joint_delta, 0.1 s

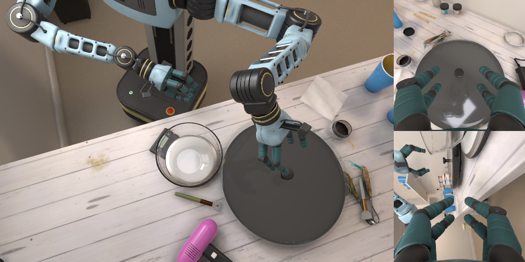R joints 72 1 -100 103 5 -13 -113, 273 303 61, -4 98 -20, 1 -20 -98, 18, tips 19 -17 131, 19 17 131, -19 17 131, -19 -17 131. L joints 92 97 -71 110 -127 106 -12, 378 616 187, 14 66 -74, 98 -20 0, 70, tips 19 43 131, 19 -43 131, -19 -43 131, -19 43 131. Torso joints 506. Camera 649 479 812, -33 -13 -93, -45 89 4

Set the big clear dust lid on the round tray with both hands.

done
